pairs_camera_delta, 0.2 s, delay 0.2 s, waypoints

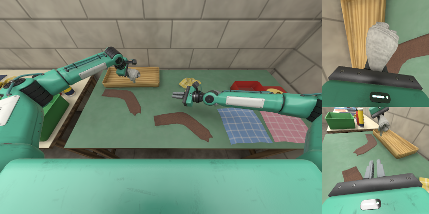R 83 -74 665, -84 -12 53, 33 -89 32, 10. L -236 -239 778, 7 16 98, -14 98 -15, 14. Base. Head 0 54. Camera 661, 0 -58 -81

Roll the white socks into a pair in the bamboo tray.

R: position x=+0 y=+0 z=+1 rotation rx=+0.2 ry=-0.1 rz=+0.4 | L: position x=-60 y=-43 z=+43 rotation rx=+3.3 ry=-1.7 rz=-3.2 grip=-6 | base forward=+0 left=+1 turn_left=+0.0
